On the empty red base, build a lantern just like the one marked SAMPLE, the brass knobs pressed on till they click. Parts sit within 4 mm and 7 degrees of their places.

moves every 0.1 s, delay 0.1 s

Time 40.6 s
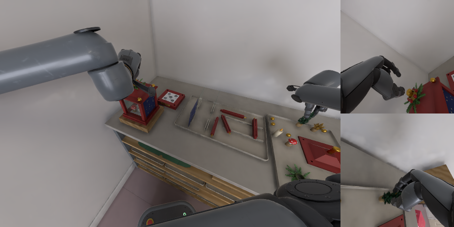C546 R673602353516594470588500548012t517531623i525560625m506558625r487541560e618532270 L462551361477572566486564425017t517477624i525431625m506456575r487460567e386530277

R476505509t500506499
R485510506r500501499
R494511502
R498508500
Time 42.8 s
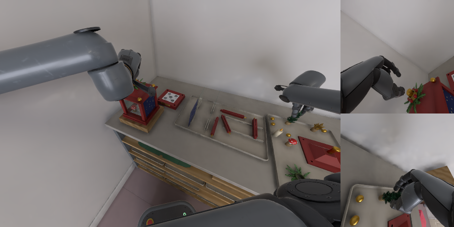C546 R663605356516594470588500548028t517524624i525568624m506569624r487540564e618534272 L462551361477572566486564425017t517477624i525431625m506456575r487460567e386530277

Rr500500502
hold
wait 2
R500491500
R500481500t500504500i500499501m500497500
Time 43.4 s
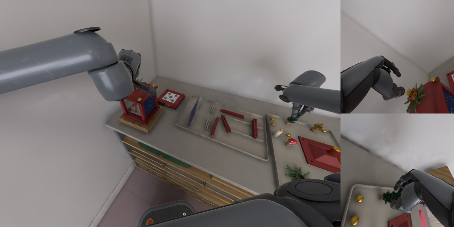C546 R663605356516594470588500548028t517525624i526569624m506569625r487540567e618534272 L462551361477572566486564425017t517477624i525431625m506456575r487460567e386530277

R500474499500499501500i500497501m500496500
R503474498501498502500t500502500i500501500m500499500
R516478493505496504500t500506499i500497499m500497499r500500499
R530485488508494506500t500501500i500498500m500499500r500499500
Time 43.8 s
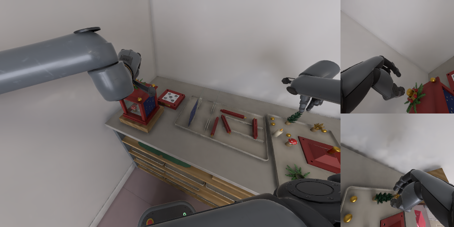C546 R665594356515595472587501550023t517528624i525568625m506566625r487540567e618530270 L462551361477572566486564425017t517477624i525431625m506456575r487460567e386530277

R541496484508493506500r500499500
R547507482508493505500t500498500r500500501
R549512482508494505500
R548513482508494505500
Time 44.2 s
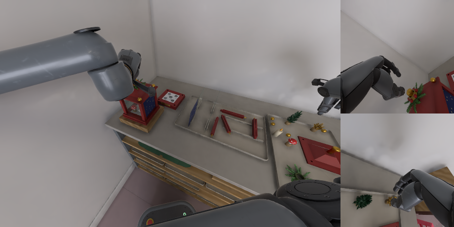C546 R683594349509598484581502558020t517529624i525565625m506565625r487540567e617523265 L462551361477572566486565425017t517477624i525431625m506456575r487460567e386530277

R545517482508494505500
R539521484508494505500
R525523490507495504500
R511521496505496503500
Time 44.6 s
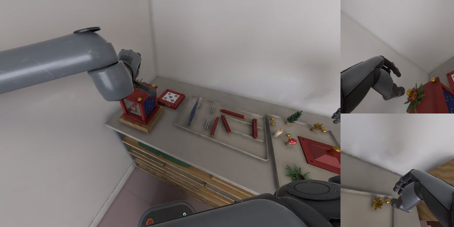C546 R700602343502600497575501566020t517528623i525565625m506565625r487540567e618530267 L462551361477572566486565425017t517477624i525431625m506456575r487460567e386530277

R503512499 L499500500
hold
hold
hold
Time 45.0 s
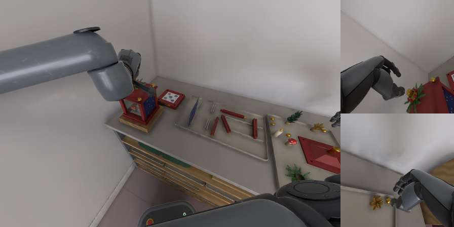C546 R702607342500600500574501568020t517528623i525565625m506565625r487540567e619534269 L462551361477572566486564425017t517477624i525431625m506456575r487460567e386530277

hold
R499511500
R499520499
R499524499
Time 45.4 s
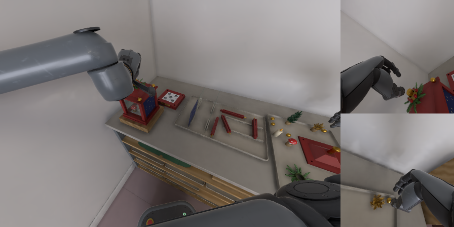C546 R702610342500600500574500568020t517528623i525565625m506565625r487540567e619535270 L462551361477572566486564425017t517477624i525431625m506456575r487460567e386530277

R500522499
R500518499
R500512500
hold
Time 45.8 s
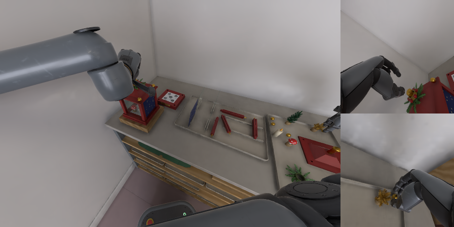C546 R702618342500600500574501568020t517528623i525565625m506565625r487540567e619539271 L462551361477572566486564425017t517477624i525431625m506456575r487460567e386530277

R500502500
hold
R500501500500500500500
hold
Ri500500499
R499501499
R498501497
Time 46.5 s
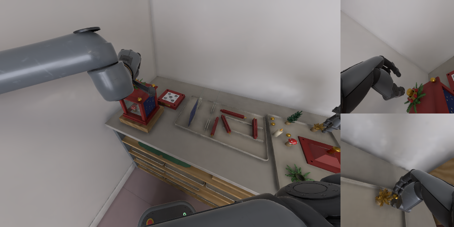C546 R702619342500600500574500568020t517528623i525565624m506565625r487540567e620540272 L462551361477572566486564425017t517477624i525431625m506456575r487460567e386530277

R496501494
R495502493
R495501493i500500501
R495501493
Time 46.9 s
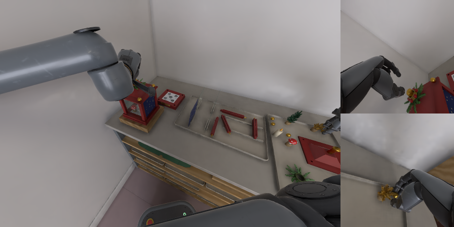C546 R700620340500600500574500568020t517528623i525565624m506565625r487540567e619537270 L462551361477572566486564425017t517477624i525431625m506456575r487460567e386530277

R495501493
R494501492
R493501491
R493501490
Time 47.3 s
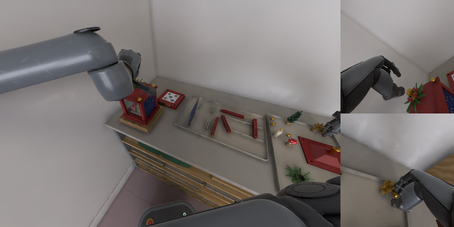C546 R698620337500600500574500568020t517528623i525565625m506565625r487540567e619533267 L462551361477572566486564425017t517477624i525431625m506456575r487460567e386530277

R493500489
R492500490
R493499492i500500499
R497491495
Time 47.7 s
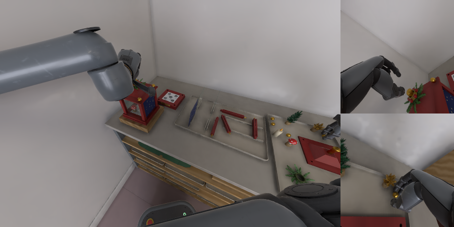C546 R695620332500600500574500568020t517528623i525565625m506565625r487540567e618528265 L462551361477572566486564425017t517477624i525431625m506456575r487460567e386530277

R500483500
R500480502
R500482502i500500501
R500489501
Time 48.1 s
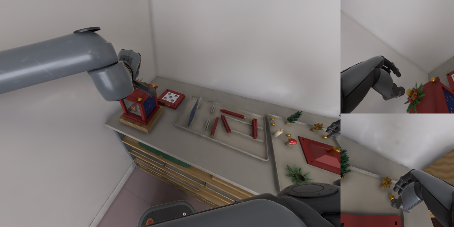C546 R694613332500600500574500568020t517528623i525565624m506565625r487540567e617524263 L462551361477572566486564425017t517477624i525431625m506456575r487460567e386530277

hold
hold
hold
hold
R500498501500504499500t500495500i501505500m500506500
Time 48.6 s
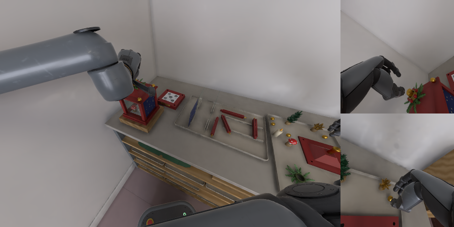C546 R694612332500600500574500568020t517528623i525565625m506565625r487540567e617523262 L462551361477572566486564425017t517477624i525431625m506456575r487460567e386530277

R499496502499508499500t500489500i501511500m500511500
R498494504499512500500t500486500i501514500m500514500
R497494505499516500500
R497494506499517499500
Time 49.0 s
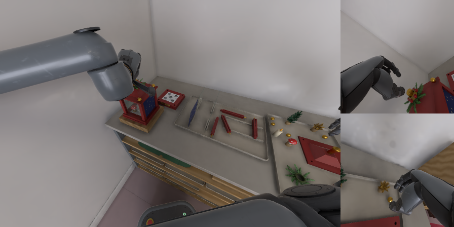C546 R694610333500600499582501557043t517518624i526577625m506577625r487540567e616522263 L462551361477572566486564425017t517477624i525431625m506456575r487460567e386530277

R497494507499517499500
R497493507499517499500
R497493506499517499500
R497493506499517499500
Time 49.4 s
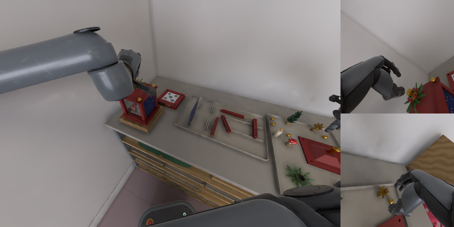C546 R693607336501600497594500534050t517514623i527580625m506580625r487540567e616522264 L462551361477572566486564425017t517477624i525431625m506456575r487460567e386530277

R497493506499517499500
R497494506499517499500
R497494506499517499500
R497495506499517499500
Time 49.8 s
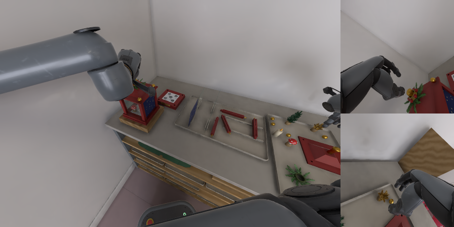C546 R692604338502600495600499508050t517514623i527580625m506580625r487540567e617526266 L462551361477572566486564425017t517477624i525431625m506456575r487460567e386530277

R498497506499517499500
R498501504499517499500
R499504502498516499500e500519515
R500505501499512499500e500515513
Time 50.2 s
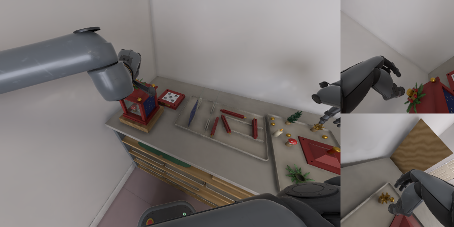C546 R691604340502600493598497482050t517514623i527580625m506580625r487540567e619534270 L462551361477572566486564425017t517477624i525431625m506456575r487460567e386530277

R499503501500508499500
R500503498499505500500
hold
hold
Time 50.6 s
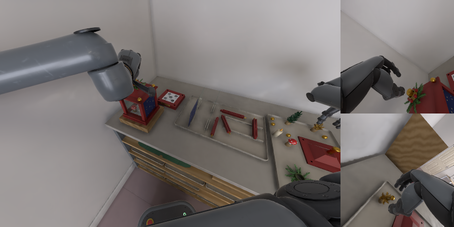C546 R691605340501600492596497471050t517514623i527580625m506580625r487540567e619539274 L462551361477572566486564425017t517477624i525431625m506456575r487460567e386530277

hold
hold
R500507503
R501516506
R501523507500499499500
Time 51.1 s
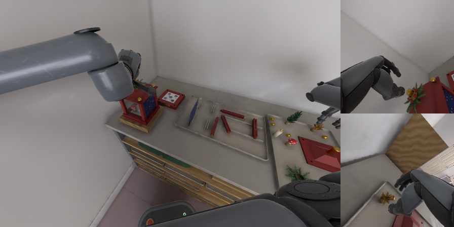C546 R691606341501600492596497471050t517514623i527580625m506580625r487540567e619541275 L462551361477572566486565425017t517477624i525431625m506456575r487460567e386530277

R501524507t500501500r500500499
R501520504t500505500i500498500m500498500
R501515502t500502500
R500512500501500500500t500504500
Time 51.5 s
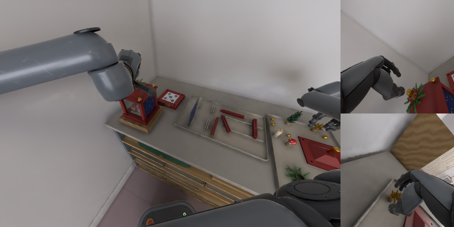C546 R691616344502600492596496472048t517515623i527580625m506580625r487540567e618548278 L462551361477572566486564425017t517477624i525431625m506456575r487460567e386530277

R500510500t500499500
R500506500
hold
hold
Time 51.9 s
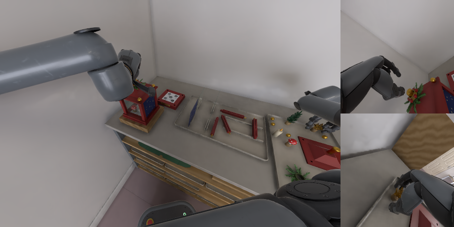C546 R691620344502600493596496472045t517516623i526578625m506578625r487540566e617550279 L462551361477572566486564425017t517477624i525431625m506456575r487460567e386530277

Rt500502500i500497500m500497500
Rt500505500i499494500m500495500
Rm500495500
Rt500504500i499494500m500495500
Rt500504500i499494500m500495500
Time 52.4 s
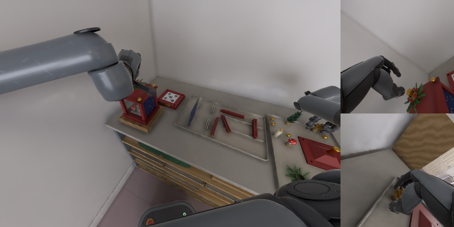C546 R691620344502600493596496472038t517519623i526573625m506574625r487540566e617550279 L462551361477572566486564425017t517477624i525431625m506456575r487460567e386530277

Ri499494500m500495500
Rt500504500i499493500m500495500
Rt500504500i499493500m500495500
Rt500504500i499493500m500495500
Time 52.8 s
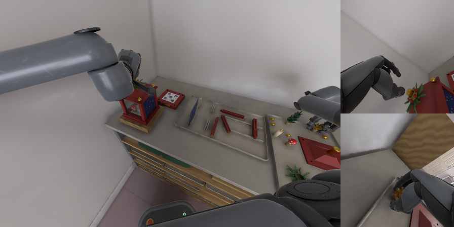C546 R691620344502600493596496472028t517523624i525566625m506568625r487540566e617550279 L462551361477572566486564425017t517477624i525431625m506456575r487460567e386530277

Rt500504500i499493499m500495500
Rt500504500i499493499m500495500
Rt500499500i500498500m500495500
Rm500495500
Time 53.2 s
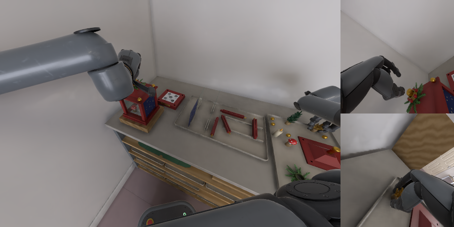C546 R691620344502600493596496472018t517526624i525559625m506562625r487540566e617550279 L462551361477572566486564425017t517477624i525431625m506456575r487460567e386530277

Rm500497500
Rt501507499i500496499m500499499
Rt501512498i500494498m500498498r500500497
hold
